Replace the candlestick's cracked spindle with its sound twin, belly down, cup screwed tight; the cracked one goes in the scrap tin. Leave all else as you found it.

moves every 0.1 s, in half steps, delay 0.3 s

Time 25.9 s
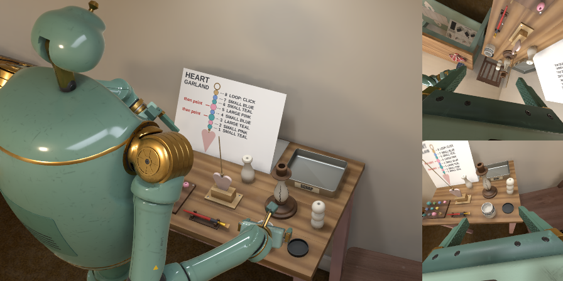C542 R518829520523563574595504468110e443783445 L445816601566565462537515591110e343753610

hold
L502498499
L506490501505504496500
L517478502511512494500
L526462505518518491500e521480517
L536448505525526486500e525470523
L541436504532532483500e529464525
L545424503539538482500e536454528
L546414505545544480500e540444530
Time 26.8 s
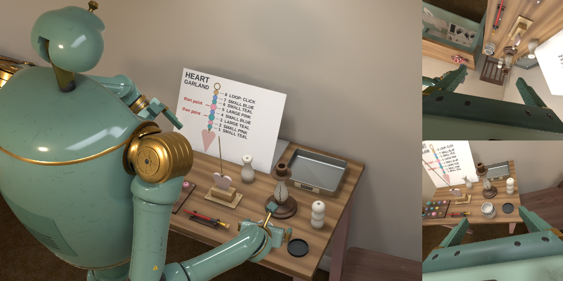C542 R518829520523563574595504468110e443783445 L449810602566566462547504588110e346749613

L547404502551550478500e543434530
L543400500557554479500e542424528
L539396498561556481500e542410526
L532394499567558482500e537404519
L526396498568558483500e534398512
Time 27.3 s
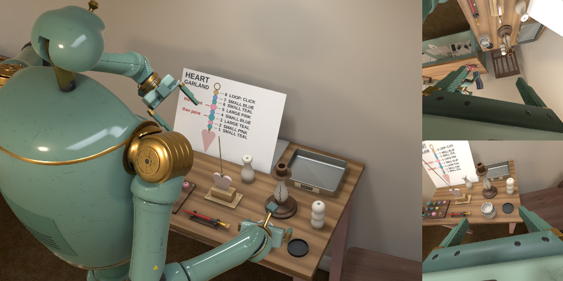C542 R518829520523563574595504468110e443783445 L462787602563569464574461555110e357733621

L518398501570558487500e531392504
L511402501571556491500e526390495
L504406502569552495500e516394488
L500412503566550497500e513396480
L495420504563544500500e508402474
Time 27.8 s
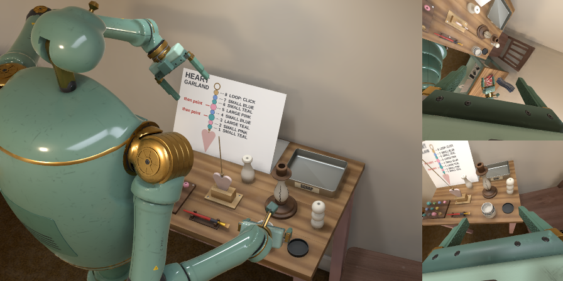C542 R518829520523563574595504468110e443783445 L469760602559578478575438477110e366706623

L492426509560540502500e503410470
L489434509554534504500e499420468
L487442510548528506500e497430467
L488450507540524507500e497442470
L489460506532518506500e495454474
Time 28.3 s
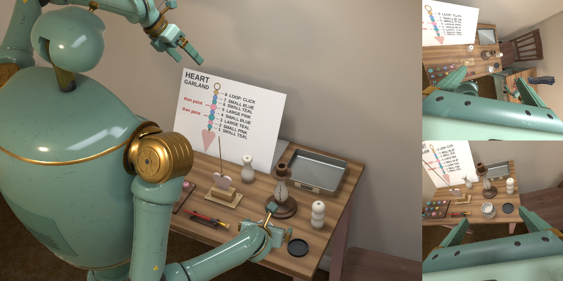C542 R518829520523563574595504468110e443783445 L468738604556583503550469419110e367680616

L492472506524512505500e495468481
L495482504514506502500e497480487
L498492501506502501500
hold
hold
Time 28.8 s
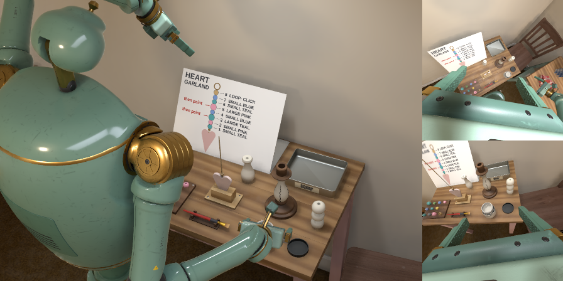C542 R518829520523563574595504468110e443783445 L465727606554582519535499406110e365669610

hold
R503498500499500498500
R508494504500498493500
R521490511498496484500 L498498501
R537484519495494474500e524506505
R551474527492490463500e535508503
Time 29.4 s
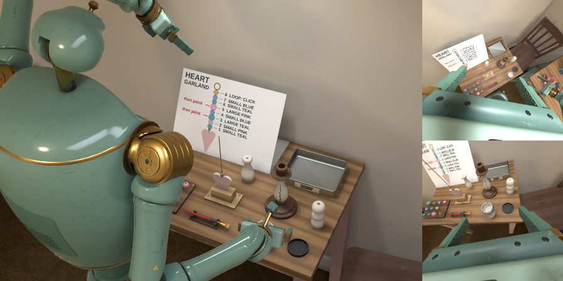C542 R518829520523563574595502468110e443783445 L465727606554582520535500406110e366669610

R563462533492488453500e540510507
R576446540491488442500e547510512
R585428548488486429500e554510514
R590408555487484417500e563508517
R589386560485484408500e569506521
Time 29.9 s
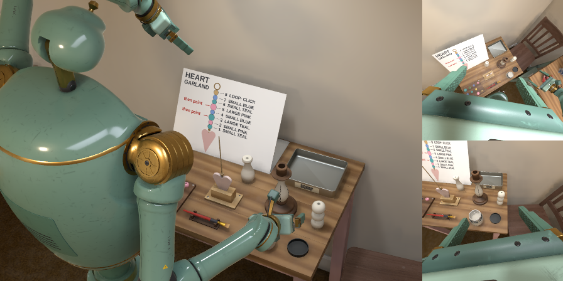C542 R532822527537558573593470477110e453786447 L465727606554582520535500406110e365669610

R584360567484484397500e575502523
R571336569483484389500e581498524
R550312572482486378500e587492524
R523298573483488369500
R491288570484488361500
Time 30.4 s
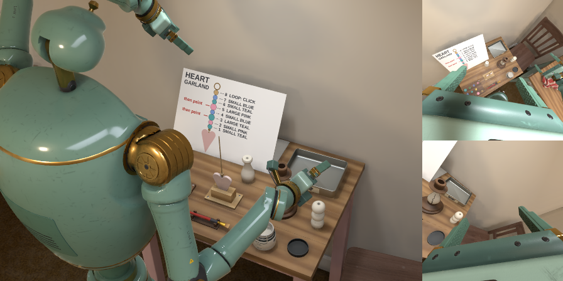C542 R555792544562525574539408499110e473787452 L465727606554582520535500406110e365669610

R456292564485492355500
R419304559487496349500
R389330552489496344500
R367364544493496342500e589444518 L499500498
R359408533494498344500e578440516
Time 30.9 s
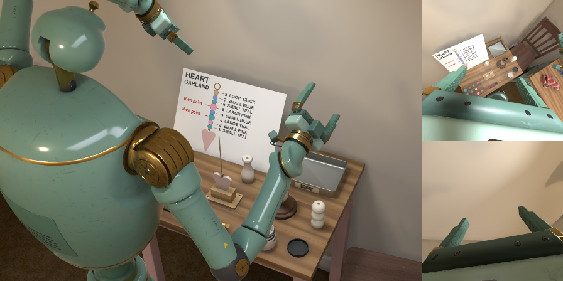C542 R555738563545464581424437514110e497780459 L465727606554582520535500406110e365669610

R360452524497498344500e574434511
R374494516498494346500e569426505
R400530508496492350500e563424500
R435556497492492358500e555422496
R471574489489490367500e546426490
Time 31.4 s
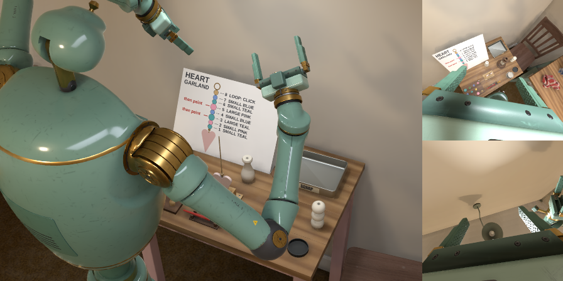C542 R520711573473456586429569514110e518763463 L465727606554582520535500406110e365669610

R504582479487490374500e539426488
R534580472483490385500e532428483
R558570463478490396500e525432481
R574556456477492407500e518438481
R582544452475494418500e513446480
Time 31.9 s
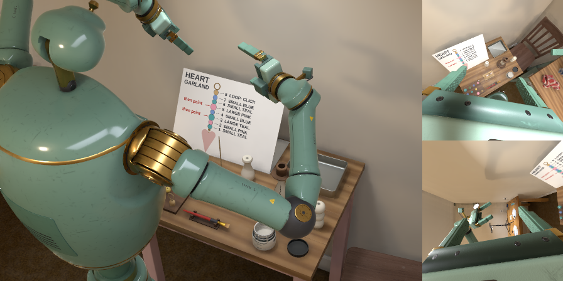C542 R510728571449522583544590504110e530744459 L465727606554582520535500406110e365669610

R582532450474496429500e509452483
R580520449475498441500e506458485
R570510454478500451500e503464485
R560504457480500460500e502470486
R549500462484500469500e500478487
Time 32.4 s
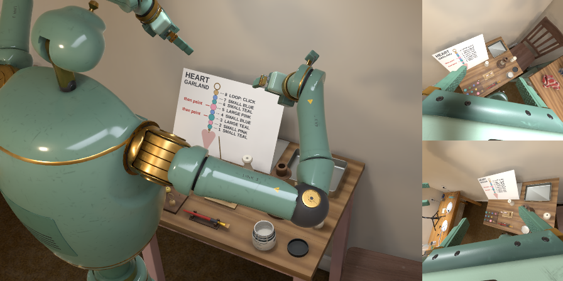C542 R531741559481569569594532494110e533730454 L465727606554582520535500406110e365669610

R534500472489502479500
R519498483492502486500
R508498491
hold
hold
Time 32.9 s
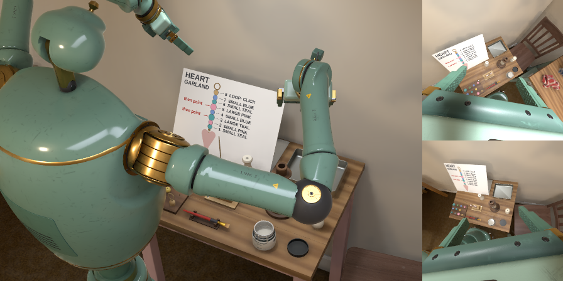C542 R544742549504581558600501491110e533724450 L465727606554582520535500406110e365669610

R498500501
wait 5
R498504501 L500504500
R498512501e501512502 L500512500e500522507
R499522498e500522500 L500522500e500538510
R499530498e502530499 L498532501e500544510
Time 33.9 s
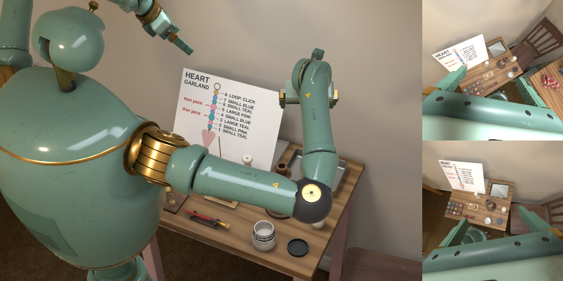C542 R545742549505582557600500491110e533724450 L465727606554582520535500406110e365669610

R500536500e502532499 L500538500e502546509
R500546500e502536499 L499546498e503552510
R500552500e500538497 L499550498e504554512
R500544500e502536499 L500544500e502548509
R499540498e502536499 L500540500e502546506
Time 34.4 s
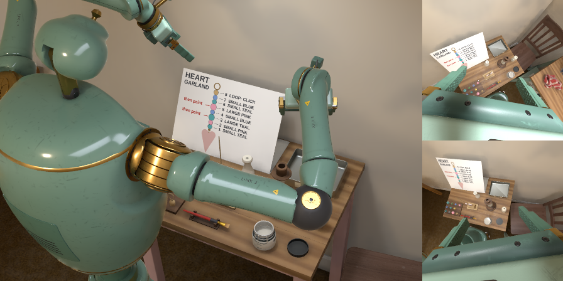C542 R545750549505582557600500491110e533732450 L465735606554582520535500406110e366681613

R499542498e502540499 L500542500498500501500e503548508
R499544498e503540500 L500544500e503548508
R500542500e503538500 L500542500e502548509
R498540501e504538502 L499540498e500546507
R498540501e504538502 L499540498e500546507
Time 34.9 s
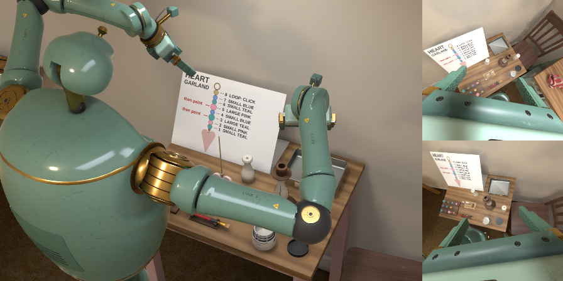C542 R545763549505582557600500491110e533743449 L465748606554582520535499406110e366694615

R499546498e502540499 L500546500e503550510
R500544497498500501500e502538499 L500546500e503548510
R500542500e503536500 L500542500e502544509
R500538500e503534500 L500536500e502542506
R500540500e502538499 L499540498e502546509
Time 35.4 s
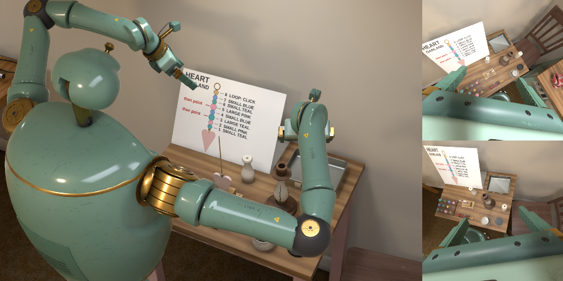C542 R545775549505582557600500491110e534753449 L465760606554582520535499406110e367708617

R500542500e500538497 L499544498e503548510
R500542500e500534497 L500542500e503544510
R497538500e500530497 L498538501e503540508
R497534500e502530499 L498534501e503538508
R499534498e502530499 L499534498e503540508
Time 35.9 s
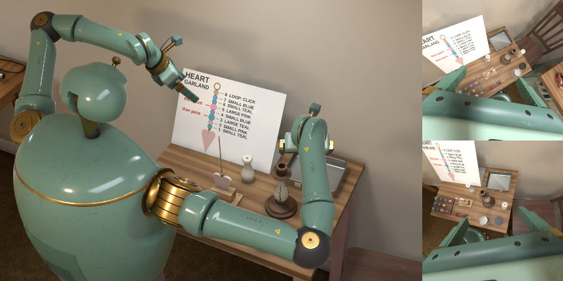C542 R545786549505582557600500491110e535763449 L465771606554582520535499406110e368720620

R500540500e502530496 L500538497e504542509
R500544500e502530496 L500544500e506546511
R500542500e502528496 L500542500e504546512
R499540498e499528496 L499542498e504546512
R499540498e499526496 L499540498e506544511
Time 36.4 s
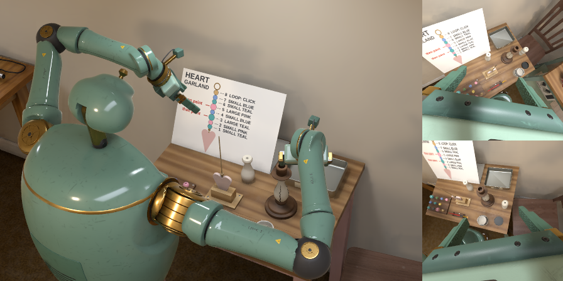C542 R545797549505582557600500491110e535771448 L465782606554582520535500406110e369731622

R499538498e499522496 L500538500e506542511
R499536498e499520496 L499536498e504542512
R497532500e499518496 L499530498e503540510
R499520498e498512497 L499522498e503532508
R499512498e498504497 L499512498e504520505
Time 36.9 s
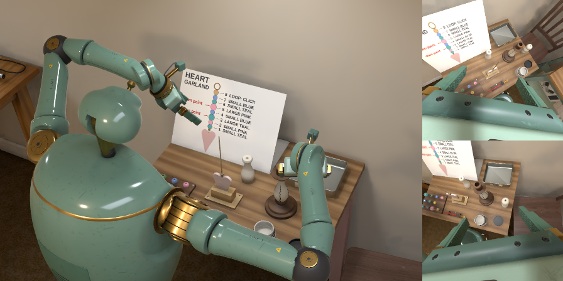C542 R545808549505582557600500491110e535778447 L465793606554582520535499406110e370743625

R499504498502500499500e498498497 L498504497e502510503
hold
hold
hold
hold
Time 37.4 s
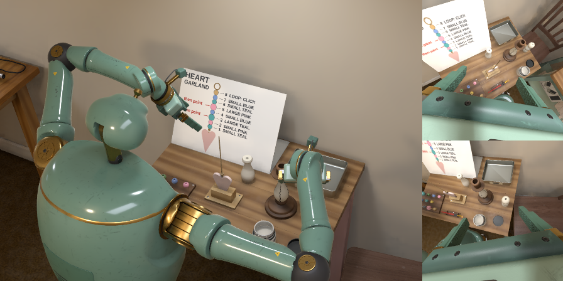C542 R545812549506582557600500491110e534779446 L465797606554582520535500406110e370748627

hold
B502499498
B506497494
B510495490
B514493487
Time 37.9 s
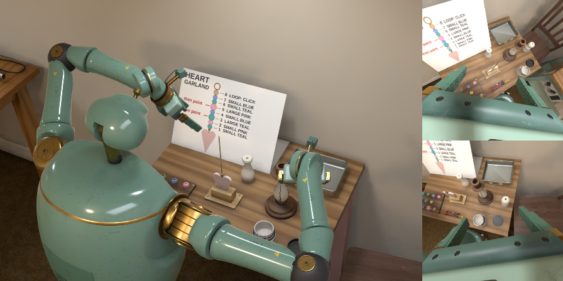C542 R545812548506582557600500491110e535779446 L465797606554582520535500406110e371748627

B517491483
B520489479
B523488477
B525487475
B527487473
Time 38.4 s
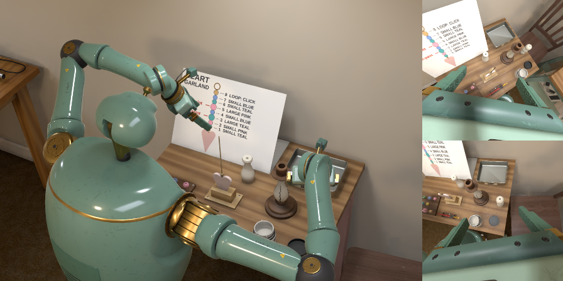C542 R554812545508582557599500486110e539779443 L477797606555582517531500405110e386748633

B527486473
B526486473
B526487474
B524488477
B521489479
